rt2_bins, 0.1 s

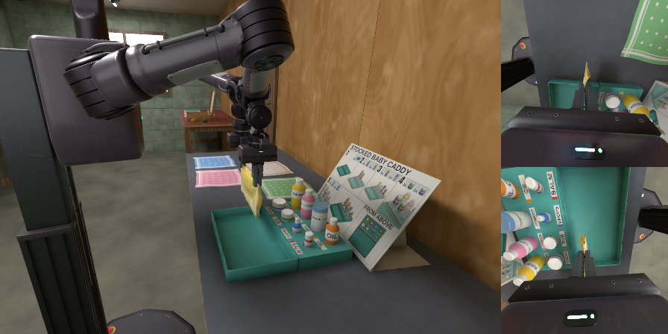R 452 -125 193, 0 0 -100, -98 18 0, 2. L 487 69 192, 0 0 -100, 98 -18 0, 2. Base. Camera 105 -782 493, 42 85 -32, 90 -44 1

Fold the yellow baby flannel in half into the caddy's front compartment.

0 128 117 128 128 128 128 248 128 116 128 128 128 128 255 128 128 128
